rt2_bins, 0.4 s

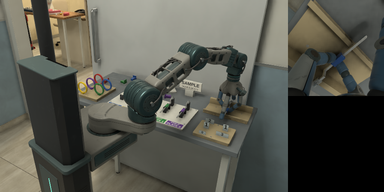R 614 -296 28, 0 0 -100, -18 98 0, 6, tips 0 -13 156, 117 0 144, 0 13 157, -117 0 144. Base. Camera -541 -725 682, 68 58 -45, 65 -76 1

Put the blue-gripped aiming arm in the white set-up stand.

0 122 140 155 128 128 128 255 128 128 128 122 128 132 128 128 128 134 128 132 128 128 128
